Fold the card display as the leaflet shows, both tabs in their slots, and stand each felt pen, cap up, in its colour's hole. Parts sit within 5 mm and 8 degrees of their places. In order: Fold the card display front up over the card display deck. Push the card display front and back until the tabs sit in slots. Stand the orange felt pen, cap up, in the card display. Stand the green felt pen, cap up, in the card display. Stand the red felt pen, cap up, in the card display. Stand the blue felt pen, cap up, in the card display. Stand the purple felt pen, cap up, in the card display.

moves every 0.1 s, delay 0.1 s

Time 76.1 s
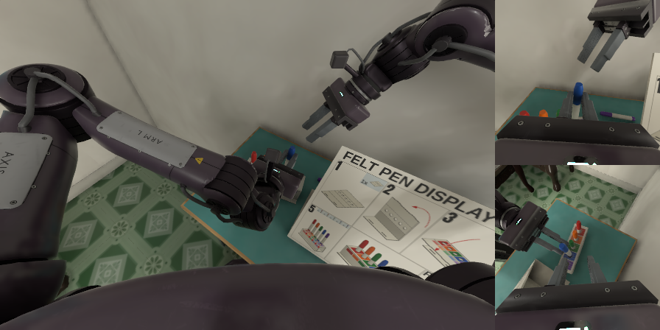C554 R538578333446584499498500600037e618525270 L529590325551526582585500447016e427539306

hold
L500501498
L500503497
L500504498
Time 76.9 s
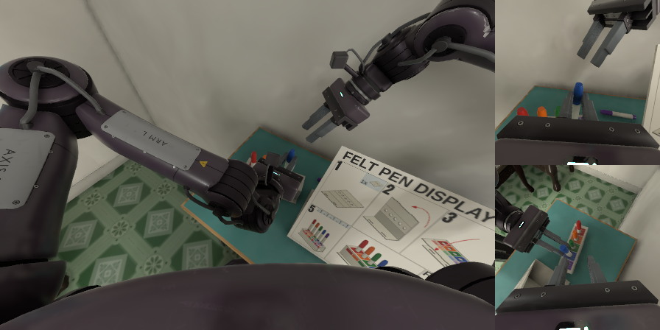C554 R538579333446584499498500600037e618525270 L529594325551526582585500447016e431535306

hold
hold
hold
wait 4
R501499498498504494492 L499509498
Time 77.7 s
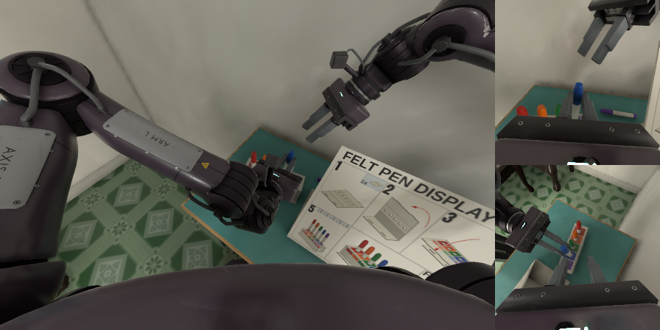C554 R538579333446584499498500600037e618525270 L529594325551526582585500447016e431535306

R504499498495507488500 L499519498
R507499497494508486500e483478511 L499522498e525485498
R511500496494509485500e483478509 L499522499e522491498
R514499496494509485500e484481508 L499518499e519494499
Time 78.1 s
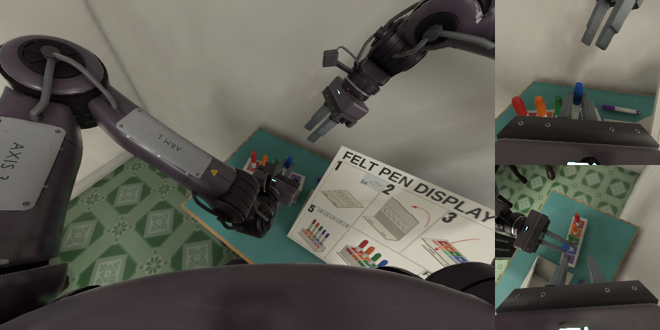C554 R541579332461592497509507599029e612517274 L529603325551526582585500447016e441530306

R517499495494509486500e483480506 L499512498500500500510e515496499
R519499494494508486500e482477502 L500506499e508498499
R520500493494508486500e480476501
R521505493494509486500e480478502 L499500498
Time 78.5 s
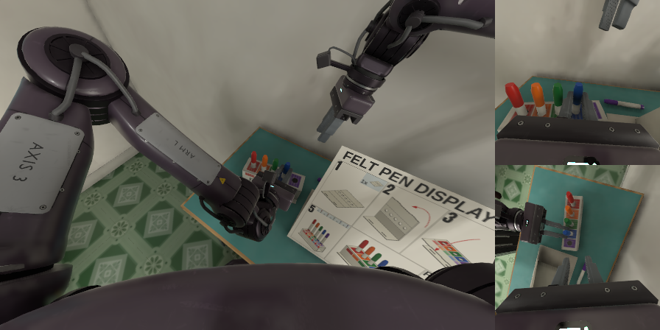C554 R549579330481598492524512596029e605507275 L529607325551526582585500447016e444529306

R522512494495509486500e481483505
R522525494495508486500e484493512
R520538494494508486500e487503519
R518544495494508487500e488509523
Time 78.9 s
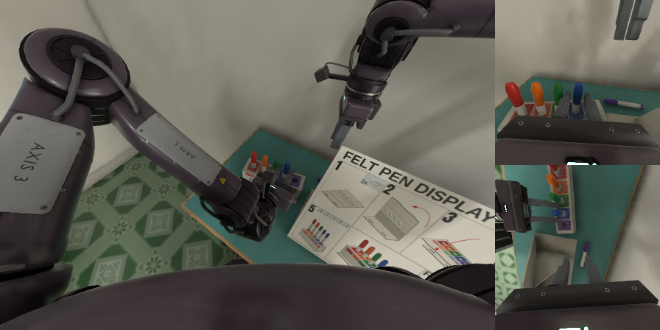C554 R559587328501599485540514591029e599504279 L529608325551526582585500447026e445529306

R515545495495507488500e488513525 L498497498
R512546495496507489500e486515527 L494490491
R510545496496507489500 L491484485501501501500
R508542497496507488500 L490484487504502506500
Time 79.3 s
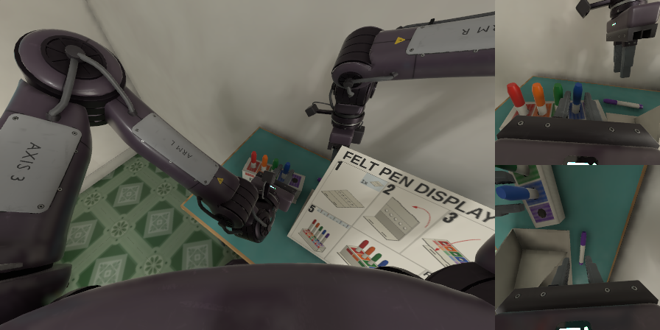C554 R566608326516595475553513584029e593510290 L528605322551527582585500447026e439531306

R506537497496507489500 L491487491507503510500
R503527498497505492500 L492491494508504513500
R501517499499502495500 L493492497509505514512
R500508498500501498500 L491492498509505514500
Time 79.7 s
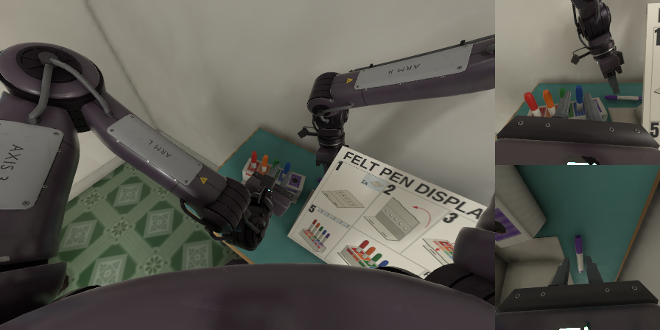C554 R569623325528591468562509578029e586518299 L524600319551527582580520443026e433532305

L489491498509504514500
L489491498509504514500
R499499500 L489491498509504514500
L490491498509504514500
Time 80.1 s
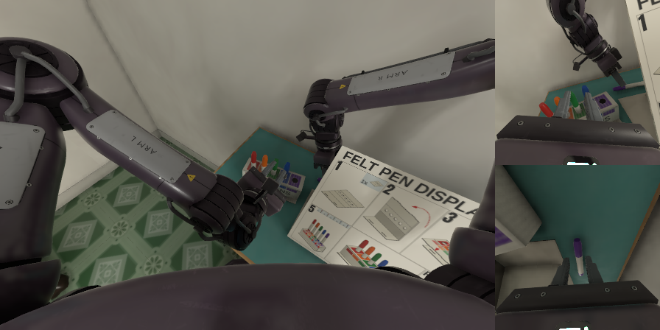C554 R569625325528590468562509578029e586518300 L520596319551526582569544443038e428531304

L491492498509504514500
L493494498509505514500
L495496499508504513500
L498497499505502508500
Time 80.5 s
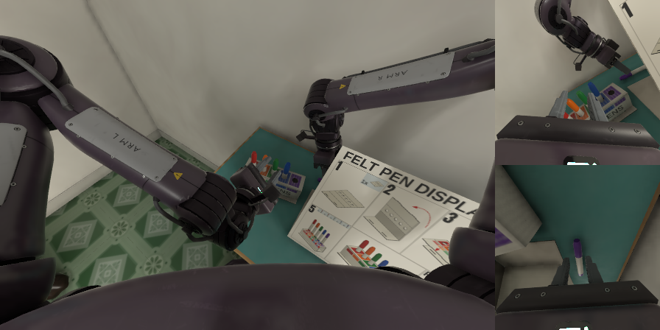C554 R569625326528590468562509578029e586518300 L516594319551526582553566446038e426529303

hold
hold
hold
hold
R500504498500499500500
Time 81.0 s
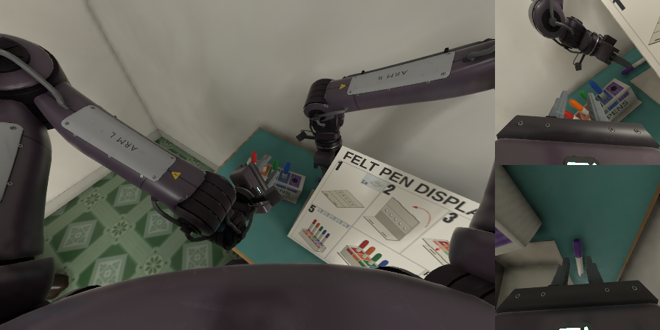C554 R569625326528590468562509578029e586518300 L516593319551526582549569447038e425529303

R501509498
R501512498
R501512498
R500510498e495505505
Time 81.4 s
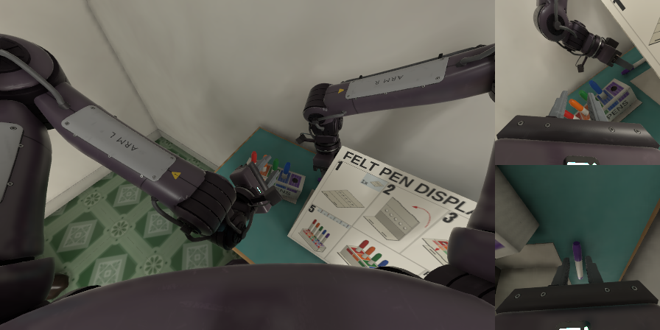C554 R569629325528590468561509578029e586521301 L516593319551526582549569447038e425529303

R499508499
R499504499
hold
R500499499500500500471
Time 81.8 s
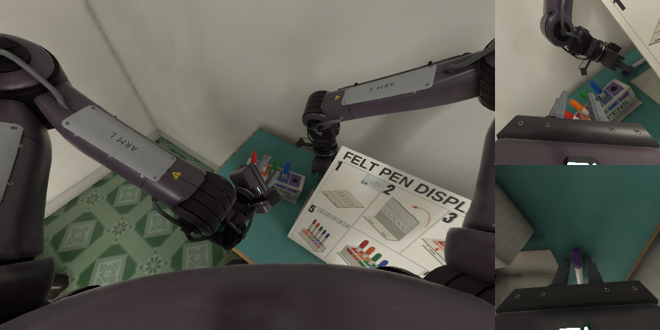C554 R569632325528590468561509578029e585522302 L516594319551526582549569447038e425529304

hold
hold
hold
hold
hold
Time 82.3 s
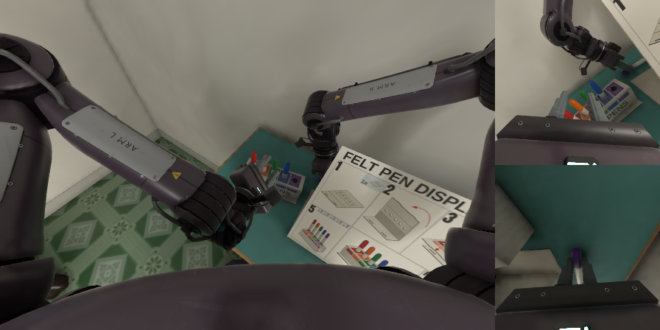C554 R569632325528590468561509578015e585522302 L516594319551526582549569447038e425529303

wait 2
R499486499
R499470499501499501500
R497459498502498505500
R495453496502496510500e519476473
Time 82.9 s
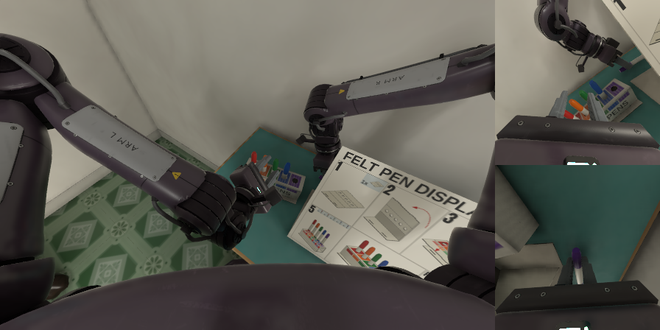C554 R569624325527591469560509579015e589516296 L516594319551526582549569447038e425529303

R492450496503494514500e523477467
R489451496504494515500e524483466
R486455496504494516500e523490470
R484459496504494516500e520495473 L499499498
